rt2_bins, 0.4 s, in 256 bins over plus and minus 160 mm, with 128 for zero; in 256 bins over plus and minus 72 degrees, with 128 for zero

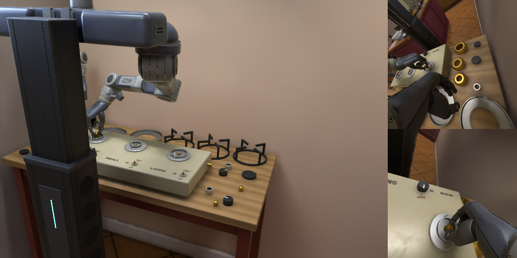R 306 219 111, 0 0 -100, -84 54 0, 5, tips 15 32 125, 16 61 126, 7 44 74, -10 40 66, -22 39 59. L 473 454 157, 15 8 -99, 85 49 17, 21, tips 15 -29 124, 23 -65 125, 6 -65 126, -10 -40 66, -21 -39 60. Base. Camera -706 -613 637, 87 32 -37, 36 -93 3

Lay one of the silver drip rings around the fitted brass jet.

0 128 127 127 128 127 60 255 130 141 123 130 115 122 128 128 126 128 127 125 129 128 126 128 128 128 128 128 128 199 128 128 128 128 128 128 128 128 128 128 128 128 128 128 128 128 128 128
